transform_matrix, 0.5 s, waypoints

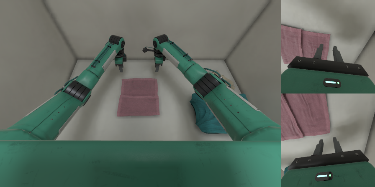R 750 -115 963, -1 0 -100, 100 0 -1, 34. L 747 138 962, 0 0 -100, 100 0 0, 34. Base. Head 0 57. Camera 128 0 1598, 54 0 -84, 0 -100 0
right matrix: -0.001 1.000 -0.007 0.750 1.000 0.001 0.001 -0.115 0.001 -0.007 -1.000 0.963; gripper: 0.034
left matrix: 0.002 1.000 -0.004 0.747 1.000 -0.002 0.000 0.138 0.000 -0.004 -1.000 0.962; gripper: 0.034
base: 0.000 0.000 0.000
head: 0.002 0.999

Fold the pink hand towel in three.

right matrix: -0.001 1.000 -0.007 0.746 1.000 0.001 0.001 -0.116 0.001 -0.007 -1.000 0.873
left matrix: 0.002 1.000 -0.004 0.744 1.000 -0.002 0.000 0.139 0.000 -0.004 -1.000 0.873
head: 0.002 0.997
